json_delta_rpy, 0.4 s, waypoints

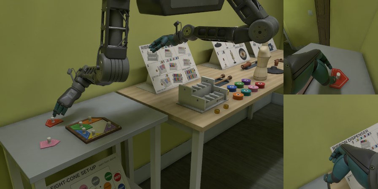R 340 -143 275, 37 76 -54, 90 -44 0, 50, tips 15 14 124, 21 79 125, 4 79 126, -12 80 122. L 354 412 56, 43 35 -83, 65 -76 1, 15, tips 15 -26 124, 15 -68 126, 7 -43 74, -10 -40 66. Base. Camera -777 756 580, 75 -55 -37, -60 -80 -2

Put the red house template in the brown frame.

{"right": {"position": {"x": 0.1, "y": 0.0, "z": 0.1}, "thumb": {"thumb_x": 0.2, "thumb_y": 0.2, "thumb_z": 0.4}, "index": {"index_x": 0.0, "index_y": -0.2, "index_z": 0.6}, "ring": {"ring_x": 0.0, "ring_y": -0.2, "ring_z": 0.0}}, "left": {"position": {"x": 11.4, "y": 12.7, "z": -17.5}, "rotation": {"roll": 0.5, "pitch": 0.2, "yaw": 0.0}, "thumb": {"thumb_x": 0.1, "thumb_y": 0.5, "thumb_z": 0.7}, "index": {"index_x": 0.0, "index_y": 1.0, "index_z": 0.0}, "middle": {"middle_x": -0.2, "middle_y": 0.0, "middle_z": -0.3}, "ring": {"ring_x": 0.0, "ring_y": 0.0, "ring_z": 0.1}}, "base": {"forward": 0.0, "left": -0.2, "turn_left": 0.0}}
